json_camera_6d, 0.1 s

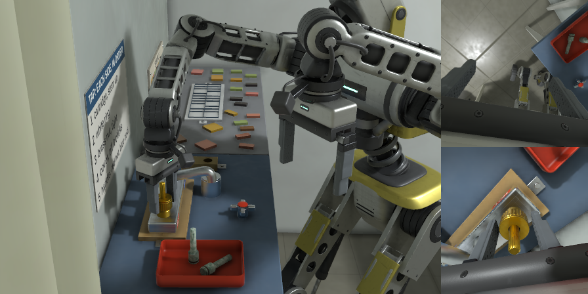R -125 119 1258, 0 90 43, -55 36 -75, 49. L 138 35 875, 0 90 43, -56 -36 75, 110. Base. Camera 728, 0 -90 -43
{"right": {"position": [-0.125, 0.119, 1.258], "rotation": [0.834, 0.242, -0.496, -0.552, 0.361, -0.752], "gripper": 0.049}, "left": {"position": [0.138, 0.035, 0.875], "rotation": [-0.831, 0.240, -0.502, -0.556, -0.362, 0.748], "gripper": 0.110}, "base": [0.000, 0.000, 0.000]}

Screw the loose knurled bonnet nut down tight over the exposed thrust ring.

{"right": {"position": [-0.125, 0.119, 1.258], "rotation": [0.994, 0.051, -0.091, -0.105, 0.432, -0.896], "gripper": 0.049}, "left": {"position": [0.138, 0.035, 0.875], "rotation": [-0.831, 0.240, -0.502, -0.556, -0.362, 0.748], "gripper": 0.110}, "base": [0.000, 0.000, 0.000]}
